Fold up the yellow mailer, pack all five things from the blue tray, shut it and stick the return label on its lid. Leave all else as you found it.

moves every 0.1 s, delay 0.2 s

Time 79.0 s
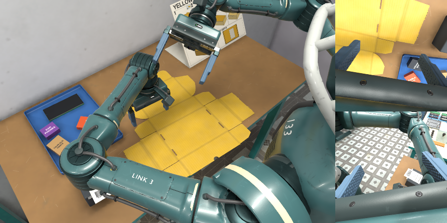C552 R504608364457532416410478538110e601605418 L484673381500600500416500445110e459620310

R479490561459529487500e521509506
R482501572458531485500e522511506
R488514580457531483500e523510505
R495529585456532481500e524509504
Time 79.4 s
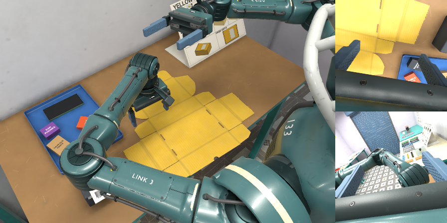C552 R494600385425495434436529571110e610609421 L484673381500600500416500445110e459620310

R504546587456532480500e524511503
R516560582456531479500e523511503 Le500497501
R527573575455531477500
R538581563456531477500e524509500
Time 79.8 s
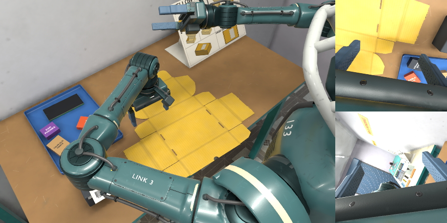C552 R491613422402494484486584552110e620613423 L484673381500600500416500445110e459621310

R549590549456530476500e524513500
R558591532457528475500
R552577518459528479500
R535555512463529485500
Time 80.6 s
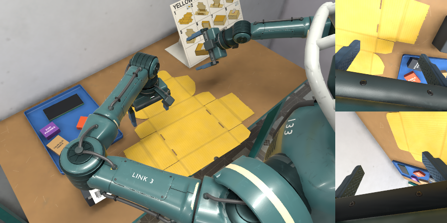C552 R525675457433569527528557423110e633621423 L484673381500600500416500445110e459620310

R520522499478531492500e490510500
R520520497480530491500e492507499
R520518494482528491500e492506499
R519516493484526492500e493508499
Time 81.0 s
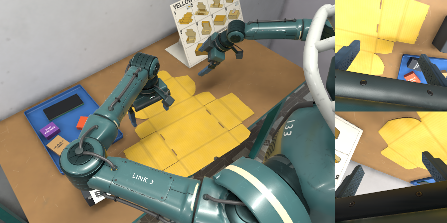C552 R534686458456587524489521403110e628624423 L484673381500600500416500445110e459620310

R518513493486525492500e493507499
R516511492488524492500e493505499
R515509491490521492500e495503499
R514508491491519492500e494505499
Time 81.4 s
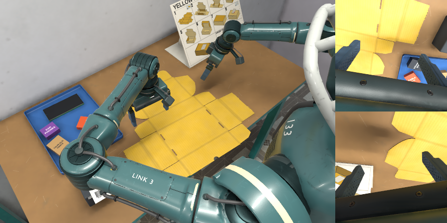C552 R542693455477596515451502413110e625627423 L484673381500600500416500445110e459620310

R512506492492516493500
R510505493494514494500
R508503494496512495500
R507502495496509496500
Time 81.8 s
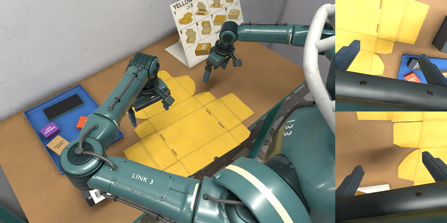C552 R548697451492600506427498431110e622629422 L484673381500600500416500445110e459620310

R505502497497507497500
R503501498498505498500
hold
R501500499
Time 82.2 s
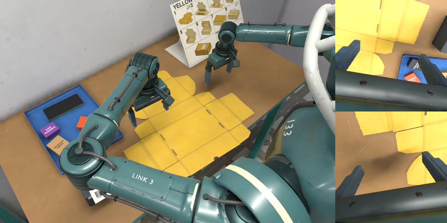C552 R552698449499600501418500443110e621630422 L484673381500600500416500445110e459620310

hold
hold
hold
R499500500500500499460 L488517508500500500460
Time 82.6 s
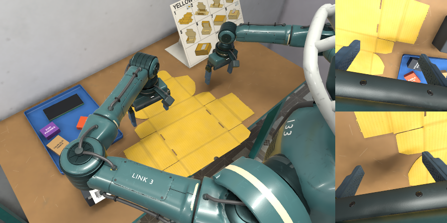C552 R552698449500600500417500445110e621630422 L484673381500600500416500445110e459620310

R499500500500500499460 L476533515500500501460
R499501501500500500460 L472539516500500501460
R501500501500500500460 L472538516500499500460
R501500500500500500460 L473538517500500500460
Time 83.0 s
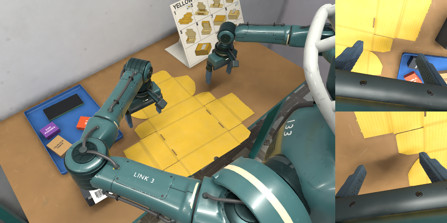C552 R552698449501600500417500445096e621630422 L478682385500600500417500445095e460623311

R500500500500500500460 L475535516501500501460
R500500500500500500460 L483522510501500501460
R500500500500500500460 L494507503500500501460
R500499500500500500460 L500501500500500501460
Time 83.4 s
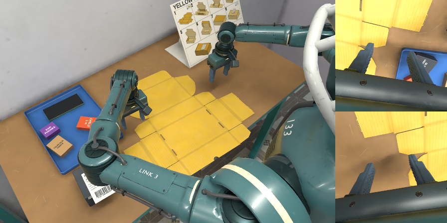C552 R552698449501600500417500445060e621630422 L467697392500600500417500444059e463631317

R500500500500500500460 L500500499500500500460
R500500500500500500463 L499500500500500500464
L500500500
hold
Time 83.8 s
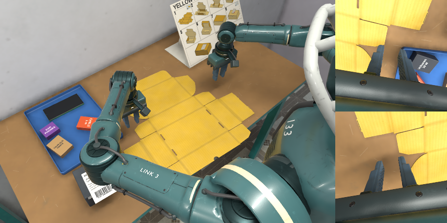C552 R552698449501600500417500445024e621630422 L466698392500600500417500445023e464632318

hold
hold
R499522499 L499519501e503506502
R499545498 L498539501e507515505
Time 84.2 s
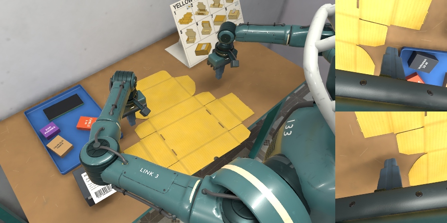C552 R552698449501600500417500445000e621630422 L466698392500600500417500445000e464632318

R499554498500500501500 L498547501e509520506
R499549499 L498542501501500500500e509519505
R501535499 L499531500
R500520499 L500519500
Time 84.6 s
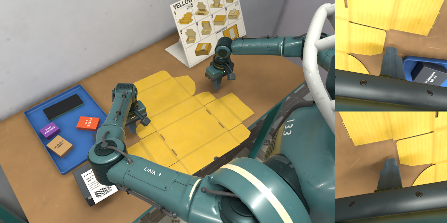C552 R552716448500600500417500445000e618637420 L465714392500600500417500445000e467637320

R500509500 L500508499
L500505500
hold
hold
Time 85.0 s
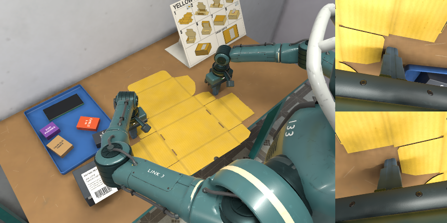C552 R552722448499600500417500445000e616641419 L465720392500600501417500445000e469641321

R498507499 L502504501
R496505498 L504503503
R494503496 L506502504
R492501495 L508502505
R491494495
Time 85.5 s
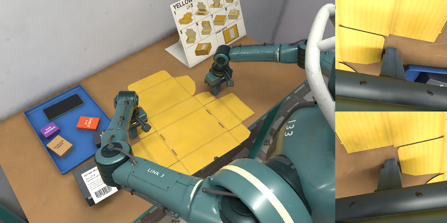C552 R552722448500600500416501445000e616641419 L465720393499600500417499444000e469641321

R493486496
R493481496 L504501502
R490480494
R483479489497499505500
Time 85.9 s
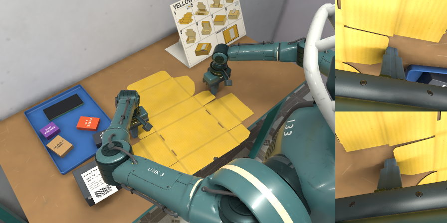C552 R549718446500600500416501445000e615640419 L466720393499600500417499444000e469641322

R477480485494499510500
R471487481491499513500
R468497478490499515500
R471502482490500515500
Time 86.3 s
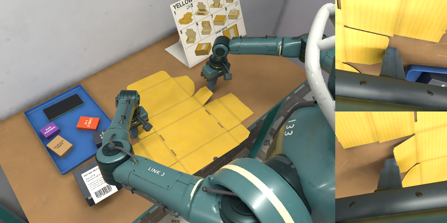C552 R543709443492600495417491445000e616637420 L466720393499600500417499444000e469641322

R474504483491500515500
R473509483492500513500
R473512483494500510500
R476518485497500506500
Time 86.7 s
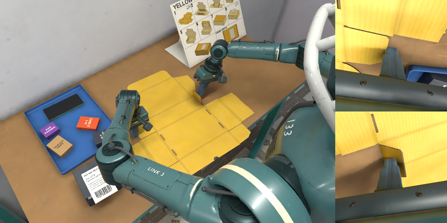C552 R531710434471594481422465448000e616643418 L466720393499600500417499444000e469641322

R483523489499500502500
R491519494 L504501502
R497510498 L506501503
R500507500 L506501504
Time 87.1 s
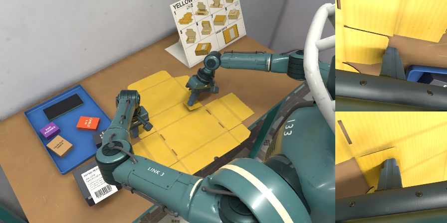C552 R522718428464591477425458450000e609649414 L466720393499600500417499444000e469641322

L506500504
L508493505
L510486506
L511481507
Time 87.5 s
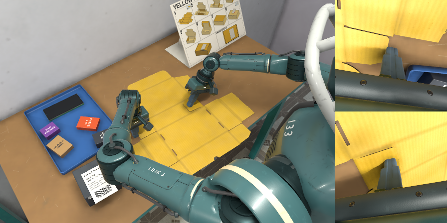C552 R521719428464591477425458450000e608650414 L467719393498600500417499444000e470641323

R499507498 L513481509501501497500
L519480513504501494500
L525481517506501491500
L521489514504501493500
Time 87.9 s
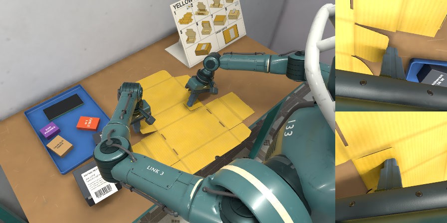C552 R521719428464591478425458450000e609650414 L469711395499600500417499444000e469639323

L514500508502501496500
hold
hold
hold
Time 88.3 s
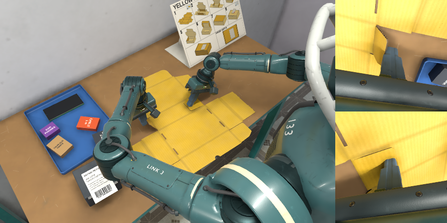C552 R522719429464591478425458450000e609650414 L476707399506600505417508445000e469638323

hold
L512498509504500493500e500500501
Re498500500 L524497517508500487500
L527501519509500486500
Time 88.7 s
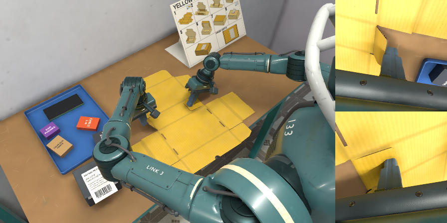C552 R521719429464591478425458450000e609650414 L476707400508599506417510445000e469638323

L526506518509500486500
L526510517508500488500
R501503498 L526513517506500491500
R509486503 L523518515503500494500
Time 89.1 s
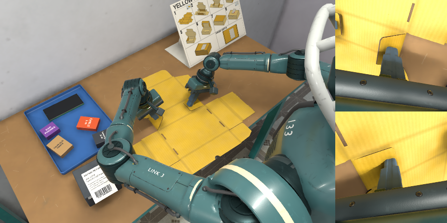C552 R521719429464591478425458450000e608649414 L488708408529594520422535449000e470642323

R520468510500500499500 L517522512
R530459515503500495500 L510517506
R537465512506500490500 L502506500
R541473507508500487500e525473511 L489487493
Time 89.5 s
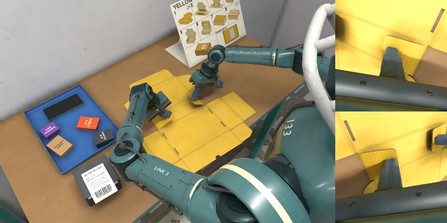C552 R527710431466591478424459449000e614646417 L497716414536590523424543450000e476648327

R544482501508500486500 L479472486500500501500
R545493487507500489500 L475466481498500503500e477479481
R544503474505500492500 L475469477496500506500e479477483
R544508469504500493500 L476474473494500510500e481476483
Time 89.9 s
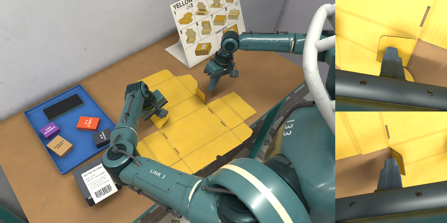C552 R545699433483598490418480446000e626636421 L492709410534591523424541450000e473646324

R543509468504500493500 L478479469492500512500
R542509467504500493500 L487487463492500511500
R541510467503500493500 L497496458493500509500
R538514465502500494500 L505502455495500507500
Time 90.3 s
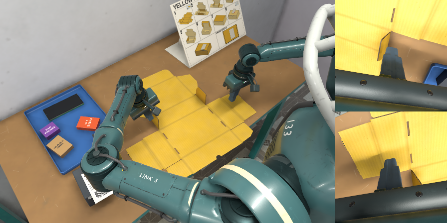C552 R565702419493600497417492445000e641634420 L482698397520597514419524447000e464636316

R531516465e519502493 L510505455496500505500
R518511479501500499500 L511507455496500505500
R506504493 L511508454495500505500
L512508454495501505500
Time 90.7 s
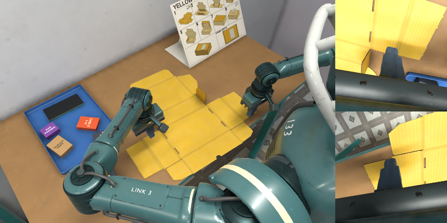C552 R580708405499600500417499445000e652635417 L484699377509599507417511445000e459633303

L513509455496501505500e496498478
L516512458497500503500e497499479
L518514463
L512510478
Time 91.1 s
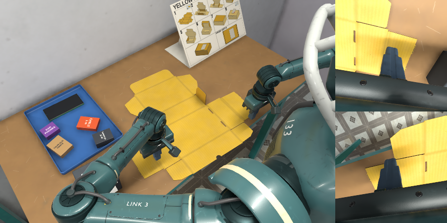C552 R581708404499600501417500445000e653635417 L490703357501600501416501445000e456633292

hold
L500500500
L500500500500500501500
hold
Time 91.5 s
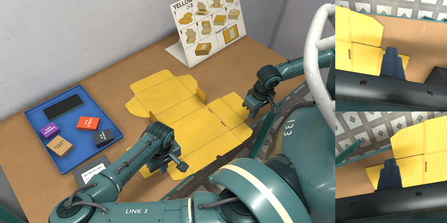C552 R581708404499600501417500445000e653635417 L494706349500600500417501445000e456634286

hold
R505522503499500499500 L502522503499500499500
R509541505 L504541506499501499500
R506536504 L503536504
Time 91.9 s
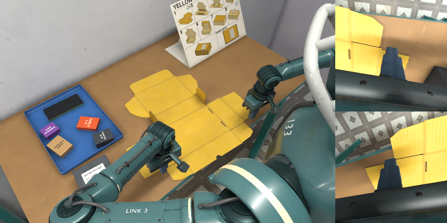C552 R581709405499600501417500444000e653635417 L494707349500600501417500445000e456634286

R502520502 L501520501
R500509499 L500509500
hold
R500505499
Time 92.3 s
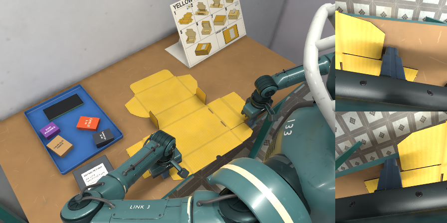C552 R583722406500600500417500445000e653640416 L495720350500600500416500446000e458640290

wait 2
R498504498 L502502501
R496503497 L504502503
R494502495 L506501504
R492500494 L507501505
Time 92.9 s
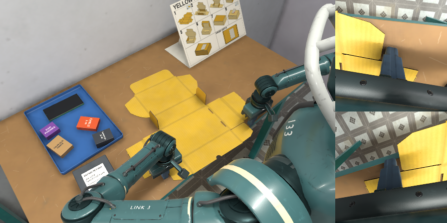C552 R583722406500600500417500445000e652640416 L495720350500600500416500446000e458641290

R492494494
R494486496
R493481496
R490480494499500502500
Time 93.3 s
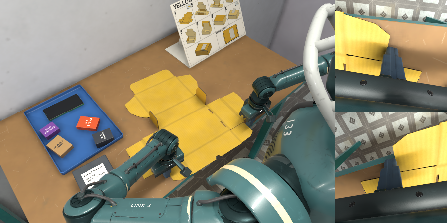C552 R581721404501600500417501445000e651641416 L497720351499600499416499445000e459641292

R483479490497500505500e496492504
R476480485494500510500
R471487481491499514500
R469497479490499516500
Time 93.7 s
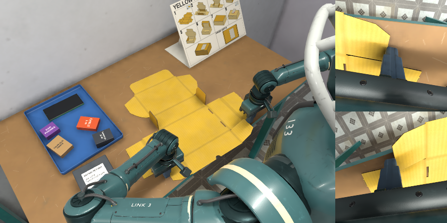C552 R579712403499600499416499445000e650638417 L496720351499600499416499445000e459641292

R471502482490500515500
R473504483490500515500
R474508483492500513500
R474512483494500510500
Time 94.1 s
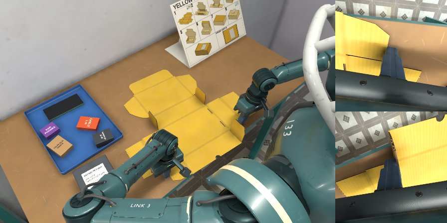C552 R566709395479597485419474447000e650640417 L496720351499600499416499445000e458641292

R477518486497500506500
R482522489499500502500 L503501501
R491518494e487509499 L504501502
R497511498e495502500 L506501503
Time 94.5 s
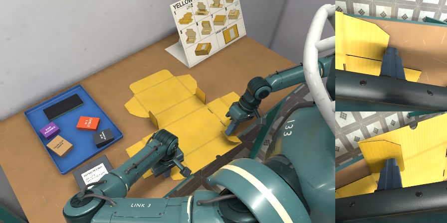C552 R555715387465591477424458450000e646647415 L497720351499600499416499445000e458641292

hold
R500506500 L506500504
L507493504
L509486506
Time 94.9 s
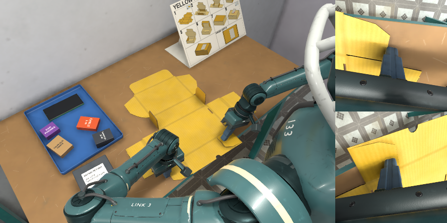C552 R553719386465591477424458450000e643648415 L497720352499600499416498445000e459641293

L511481508e498492506
L514480509
L520480513504501494500
L527481518507501489500
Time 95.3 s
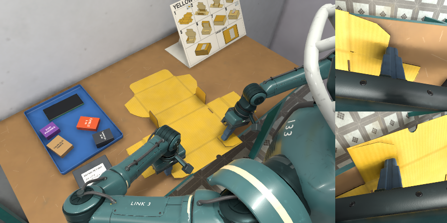C552 R553719386465591477424458450000e643648415 L498716352498600499417498445000e458639294

L533487521509501485500
L536497523510500483500
L530501520510500484500
L527504517510500485500
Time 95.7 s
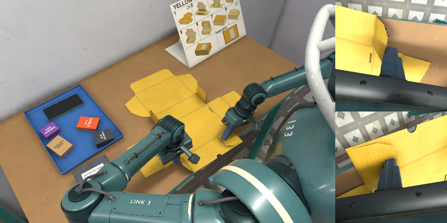C552 R553719386465591477424458450000e643649415 L507707358510599506417512446000e458638295

L527508517508500487500e504511503
R500504499 L527511517506500490500
R505493502 L523518515504500495500
R511481506 L517522511
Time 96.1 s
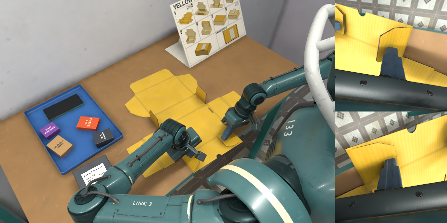C552 R553719386465591477424458450000e643649415 L520710367531593519422537449000e460644296

R513472509 L510516505
R513473508 L502506501
R508484504 L492492495
R502495501 L484480491
